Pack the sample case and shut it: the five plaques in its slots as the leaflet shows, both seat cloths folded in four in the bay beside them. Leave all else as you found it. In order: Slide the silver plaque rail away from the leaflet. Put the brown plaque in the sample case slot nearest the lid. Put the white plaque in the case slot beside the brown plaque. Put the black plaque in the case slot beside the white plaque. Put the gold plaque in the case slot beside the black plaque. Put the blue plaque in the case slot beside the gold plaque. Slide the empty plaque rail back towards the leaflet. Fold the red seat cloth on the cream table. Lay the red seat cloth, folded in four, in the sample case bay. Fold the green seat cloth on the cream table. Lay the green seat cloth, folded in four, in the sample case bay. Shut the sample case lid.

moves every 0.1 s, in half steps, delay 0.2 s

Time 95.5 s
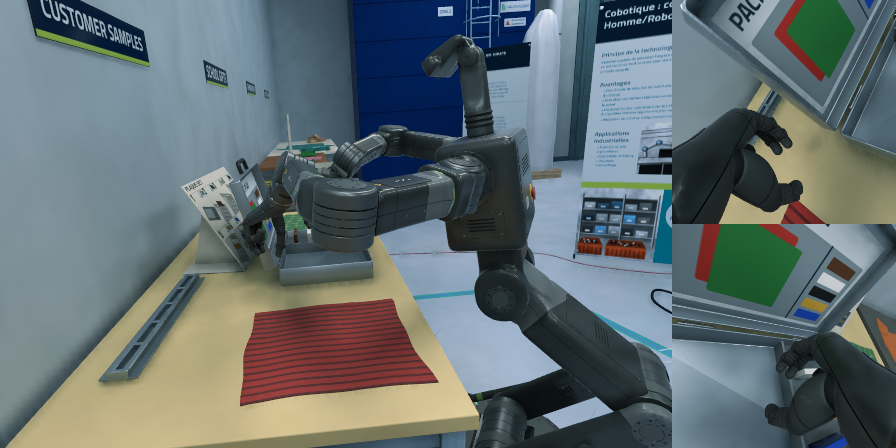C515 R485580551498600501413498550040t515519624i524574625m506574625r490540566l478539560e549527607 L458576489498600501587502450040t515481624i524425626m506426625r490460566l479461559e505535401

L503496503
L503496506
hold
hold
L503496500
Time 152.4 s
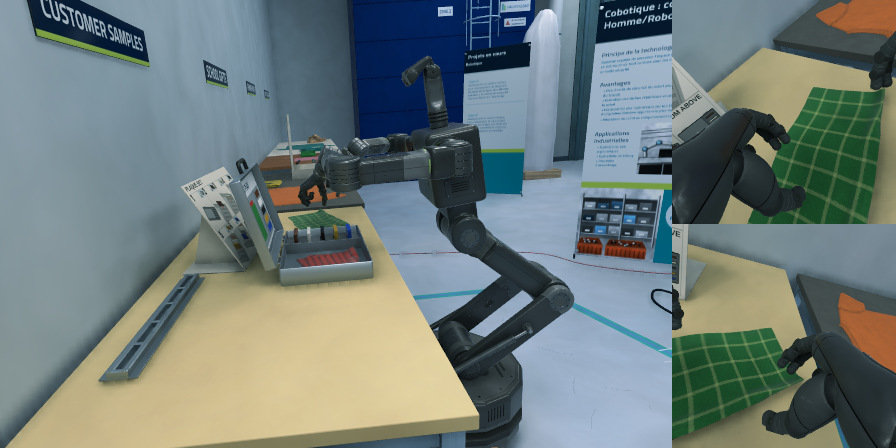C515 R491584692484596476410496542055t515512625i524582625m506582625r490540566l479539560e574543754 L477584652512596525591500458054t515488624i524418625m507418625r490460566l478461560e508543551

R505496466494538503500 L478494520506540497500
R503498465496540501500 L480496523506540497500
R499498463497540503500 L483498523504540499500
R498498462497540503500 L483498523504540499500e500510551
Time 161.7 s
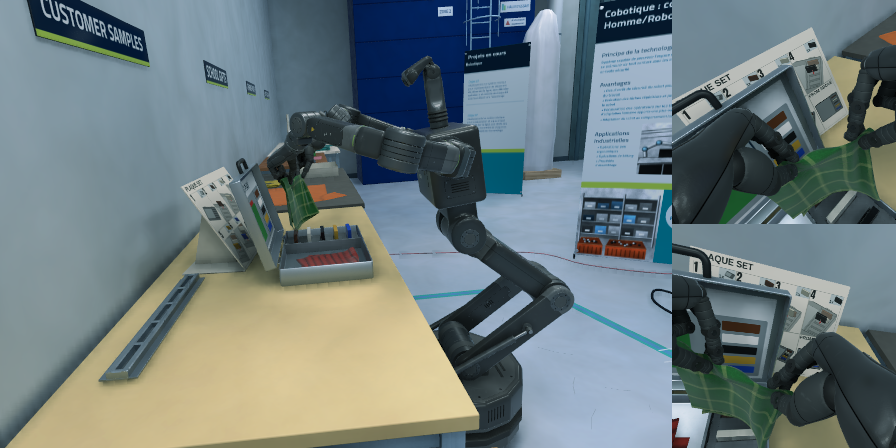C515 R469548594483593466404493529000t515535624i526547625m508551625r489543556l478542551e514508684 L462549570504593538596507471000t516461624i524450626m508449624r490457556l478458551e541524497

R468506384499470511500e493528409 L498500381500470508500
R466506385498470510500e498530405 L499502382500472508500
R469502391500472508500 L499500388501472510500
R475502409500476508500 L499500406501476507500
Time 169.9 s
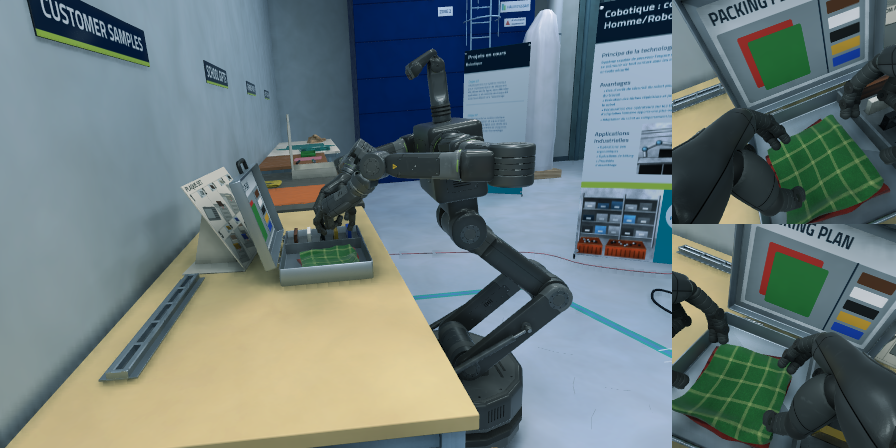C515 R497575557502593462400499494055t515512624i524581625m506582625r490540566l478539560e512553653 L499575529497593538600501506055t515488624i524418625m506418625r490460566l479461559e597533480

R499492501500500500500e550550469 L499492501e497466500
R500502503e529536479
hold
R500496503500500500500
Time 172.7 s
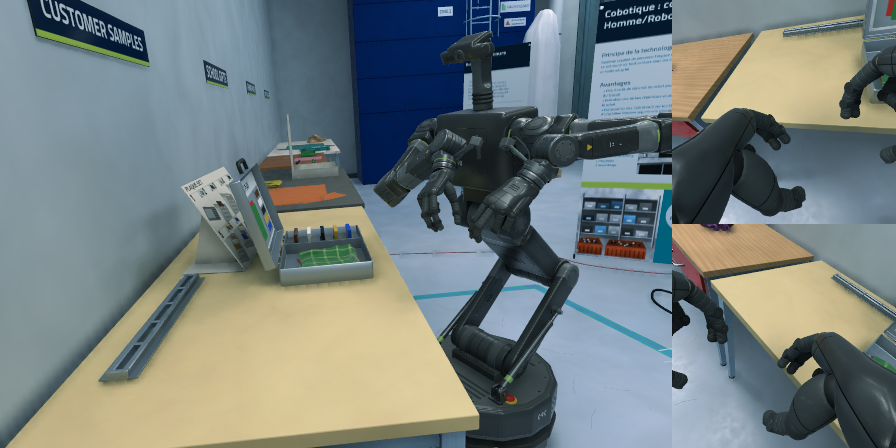C515 R568571503521593469417500444055t515512624i524582625m506582625r490540566l478539560e545565594 L584571479478592531583500556055t515488624i524418625m506418625r490460566l479461559e693523487

hold
R481490509501502501500t500506500i500496500m500496500e481484503 L499482514494500497500t500495500i500504500m500504500
R459480518501506504500i500495500m500495500e461464511 L499462528490502492500i500505500m500510500
R432468529504510507500i500495500m500495500e437438522 L495434548485504489500t500495500i500505500m500505500
R413460535505512509500t500504500i500496500m500495500e423418531 L493416561479504486500t500496500i500505500m500505500
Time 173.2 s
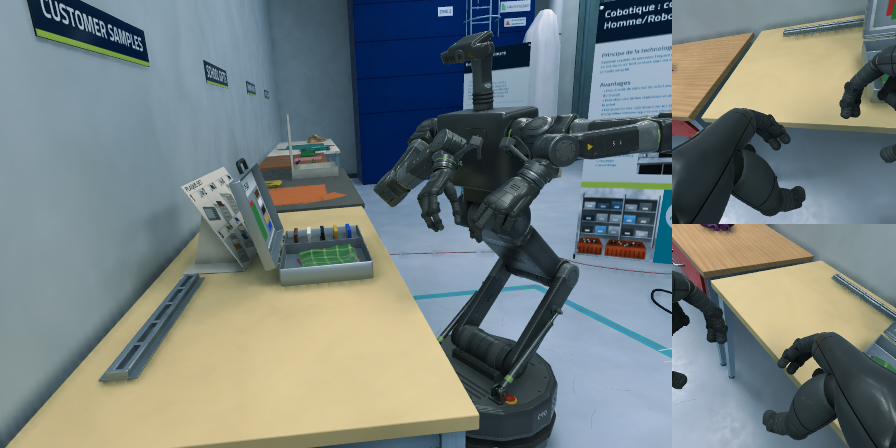C515 R568571503521593469417500444053t515513624i524581625m506581625r490540566l478539560e544564594 L585571480479593530583500556053t515487624i524419625m506419625r490460566l479461559e693523487

R399456540505512509500t500504500i500496500m500495500e419404541 L494406568475504485500t500496500i500505500
R397454541505512509500t500501500i500500501m500499500e427402547 L495404569474504483500
R397454541507514510500t501509499i500496500m500496499r500500498l501500498e445422544 L496404568474504483500t500497500m500502500r500500499
R400454539507514510500t500501500i500499500m500499500r500501500l501500500e461448540 L497410565477504483500t501489498i499505499m500506499r500500498l500500498
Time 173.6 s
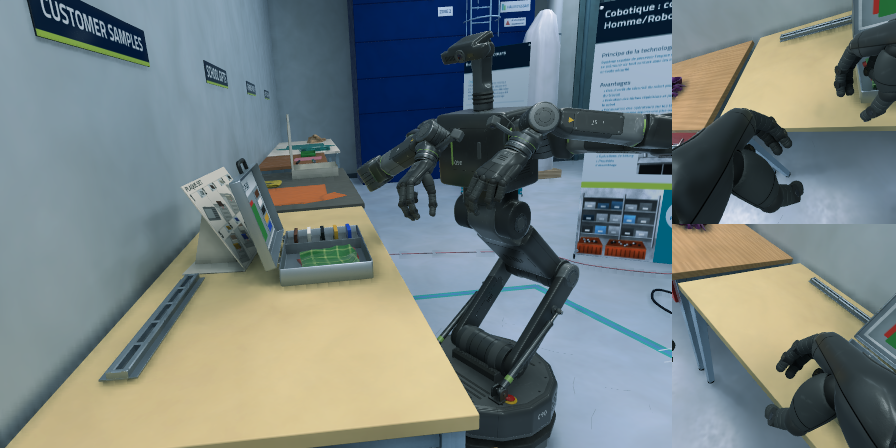C515 R552564509513595471413497450040t515520624i523574625m506574625r490540566l478539560e530550600 L584556490487597518584501554040t515481624i524426625m506427625r490460566l479461559e687526483

R399454540505514512500t501510498i500494499m500494499r500500499l500500499e470464538 L497426554482504486500t500499500i500501500m500501500r500500499l500501500
R399454540505512512500t500497500i501500500m500501500r500500501l500500501e473466538 L498448540488504489500i500499500m500498500r500500501l500500501
R400454542505512512500i500501500 L500472524492502494500
R402454540507514510500m500503501 L502488511
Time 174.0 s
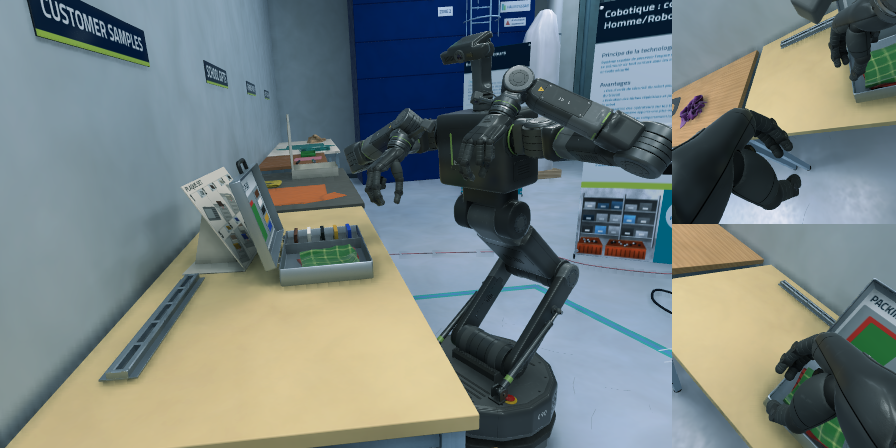C515 R531555517504596474410493458031t515525624i524572625m506571625r490540566l479539559e521537609 L584539501497600503585501552028t516474623i523430625m506431625r490460565l479461558e664530475

R400454542507514510500
R400454542505514512500
R399456540505514512500
R399454540505514512500
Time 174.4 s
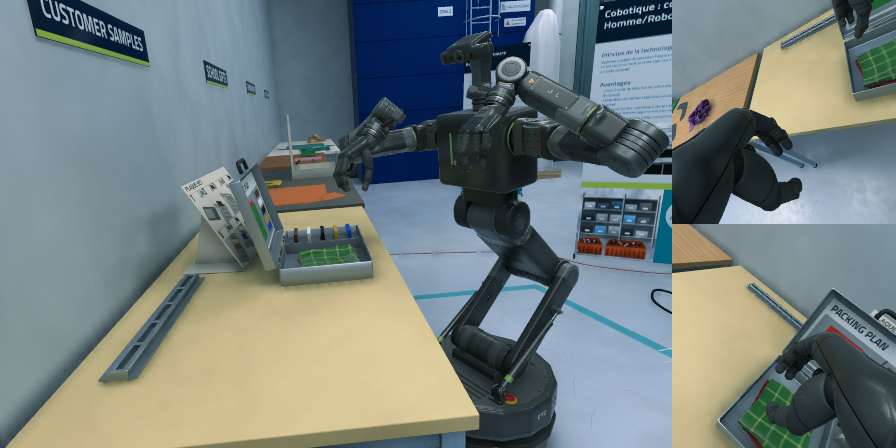C515 R511547525495597478407488466036t515522624i524573625m506573625r490540566l479539560e517531616 L584536503500600499586501552035t515478624i523428625m506428625r490460566l479461560e658529474

R397454541505514512500e490464525
R400454542505514512500e493464522
R400454542505514512500e495466518
R400454542505514512500e498470513
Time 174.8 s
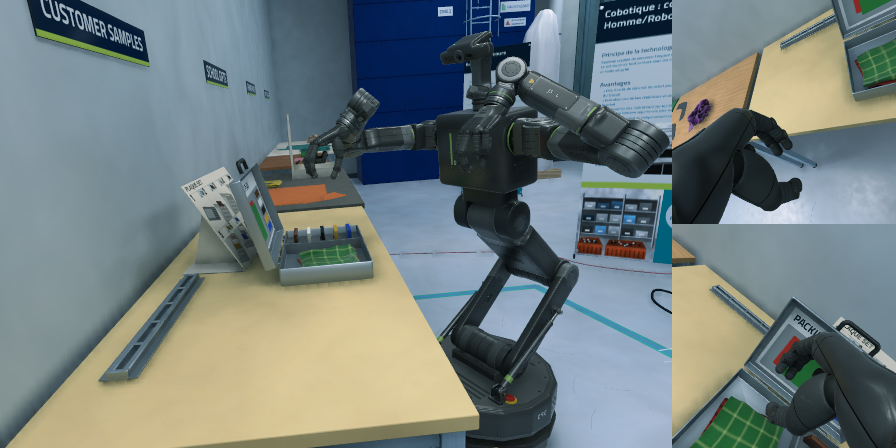C515 R493540532487598482405483473036t515522624i524573625m506573625r490540566l479539560e514526622 L584536503500600500586500552035t515478624i523428625m506427625r490460566l479461560e658529474

R400456539505512512500e500470506
R399454540505512512500e503468503
R400456542505514512500
R400454542505514512500
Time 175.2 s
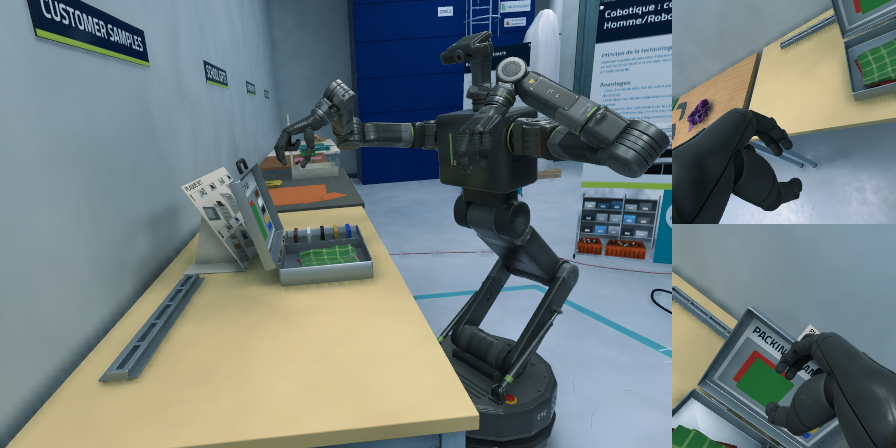C515 R470530541478597488405476482036t515521624i524573625m506573625r490540566l479539560e514519625 L584536503500600500586500552035t515478624i523428625m506427625r490460566l479461560e658529474

R402456540505514512500
R406458536504512510500
R423466531504510510500
R446474524502508509500
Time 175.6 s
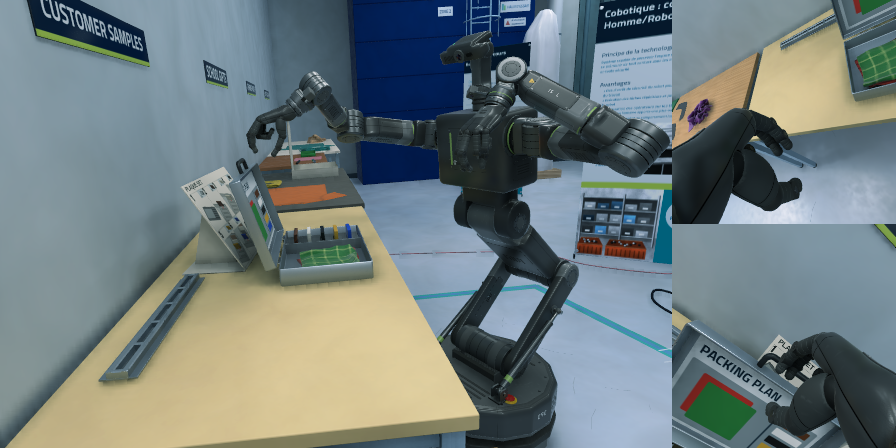C515 R452522548472596494405471488036t515521624i524573625m506573625r490540566l479539560e515513623 L584536503500600500586500552035t515478624i523428625m506427625r490460566l479461560e658529474

R472484514
hold
hold
hold
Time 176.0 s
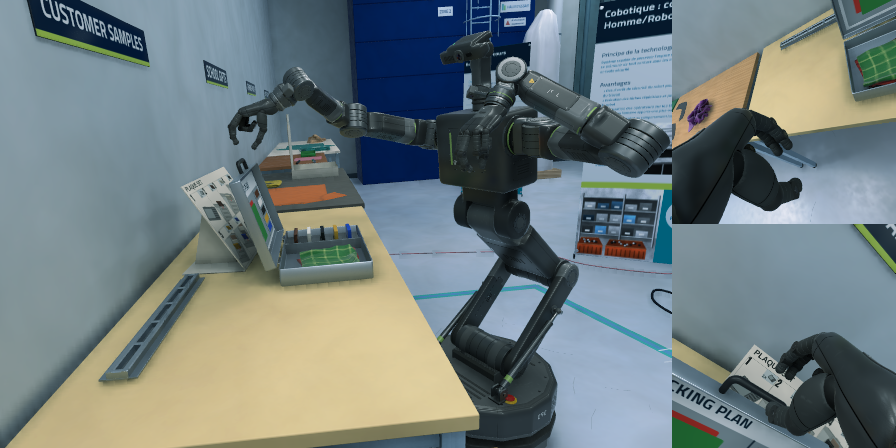C515 R438516553466594498406466494036t515521624i524573625m506573625r490540566l479539560e518509618 L584536503500600500586500552035t515478624i523428625m506427625r490460566l479461560e658529474

hold
hold
L498498504
hold
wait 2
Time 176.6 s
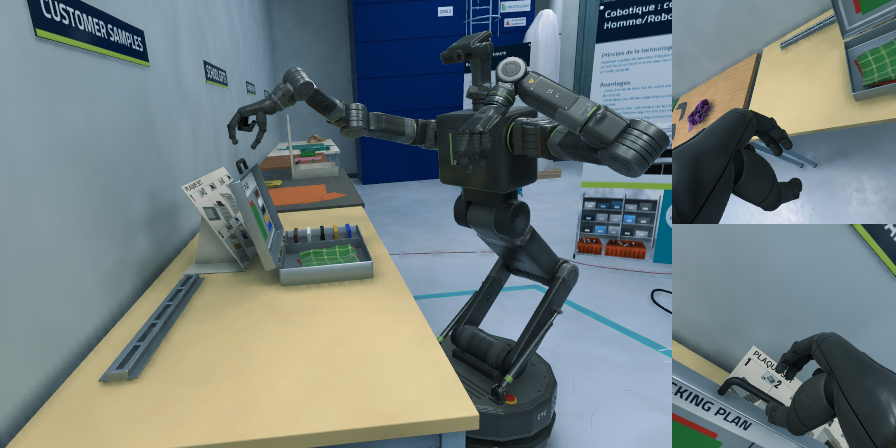C515 R438516553466594498406465494036t515521624i524573625m506573625r490540566l479539560e518509618 L584536503500600500586500552035t515478624i523428625m506427625r490460566l479461560e658529474

R494514503t500502500i500498500m500497500
R489530502t500508500i500493500m500491500
R484546503t500511500i500489500m500488500
R484548503t500510500i500489500m500489499
R486544502t500502500i500495500m500494499
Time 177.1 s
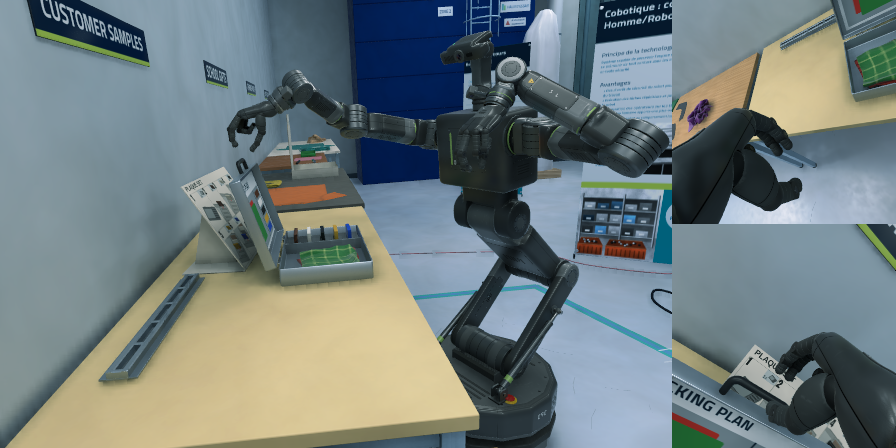C515 R437519553466594498406466494030t515524624i524570625m506569625r490540566l479539560e518510618 L584536503500600500586500552035t515478624i523428625m506427625r490460566l479461560e658529474

R489534502t500502500i500496500m500498500
R494520503t500502500
hold
Rt500501500m500499500
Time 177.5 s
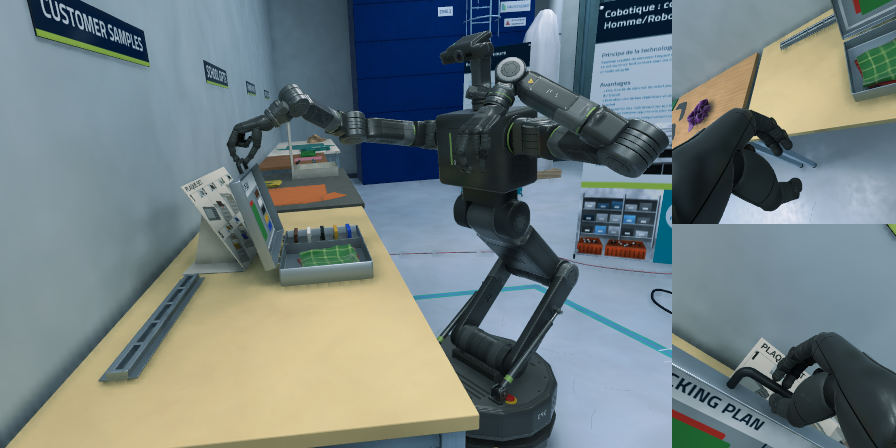C515 R434528553466594498406466494013t515532624i524560625m506559625r490540566l479539560e517515619 L584536503500600500586500552035t515478624i523428625m506427625r490460566l479461560e658529474

Rt500505499i499497499m500497499r500500498l500500498
Rt501509497i499495498m500494497r500500497l501500497
Rt501511496i499494498m499494497r500500497
Rt501511496i499493498m499493497r500500497l501501497
Rr500500497
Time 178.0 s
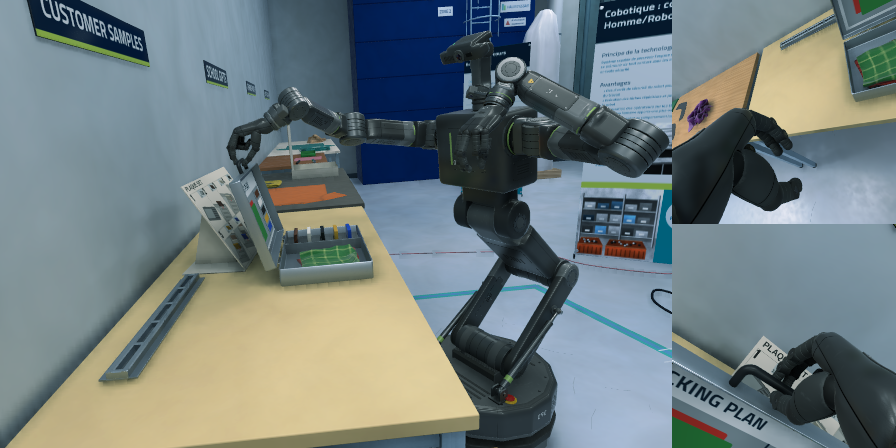C515 R433529553466594498406466494007t516536624i523558625m507558625r490540564l479539558e516516619 L584536503500600500586500552035t515478624i523428625m506427625r490460566l479461560e658529474

Rr500500497l500500498
R503494506m500494498r500500497l500500498
Rl500500498
Rr500501497l500501498
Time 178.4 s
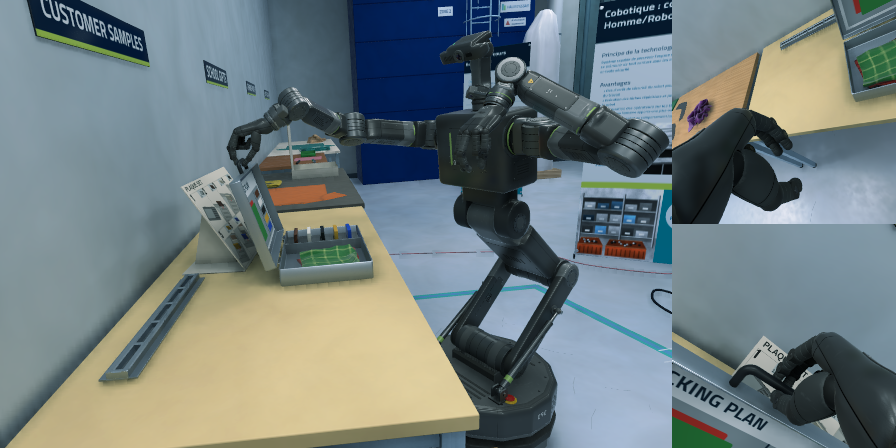C515 R433529553466594498406466494006t516536623i523557625m506557625r490540561l479540555e516516619 L584536503500600500586500552035t515478624i523428625m506427625r490460566l479461560e658529474

R501496504t500509497i499495498m500495498l500501498
R512494505t500508498i499496499 L501496504
R534488505t500507498m500496499r500501499l500501499e492498524
R563484508i500497499e484498542
